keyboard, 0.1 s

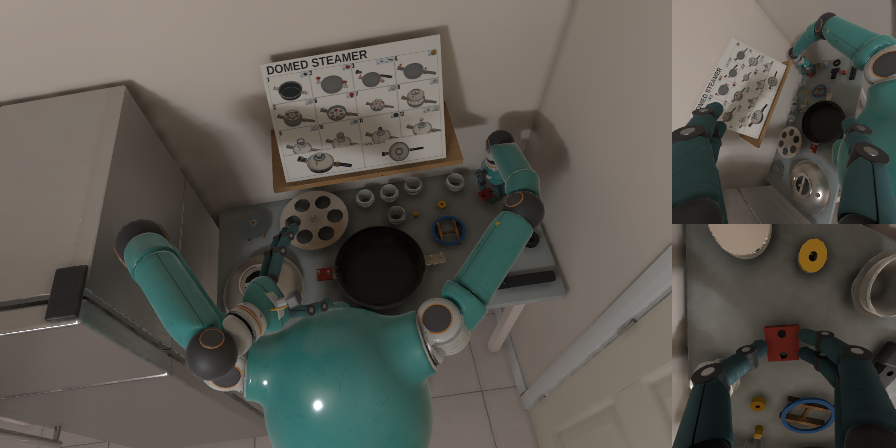R 328 1284 870, 1 100 -1, 46 -1 -89, 34, tips 0 -27 146, 12 24 147, -12 24 147. L -143 744 368, 48 45 76, 36 68 -64, 126, tips 0 75 145, 12 -74 147, -12 -74 147. Base. Camera 2178, -10 85 52, 99 12 0

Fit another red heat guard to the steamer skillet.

R> a12 r5 s14 q10 x15
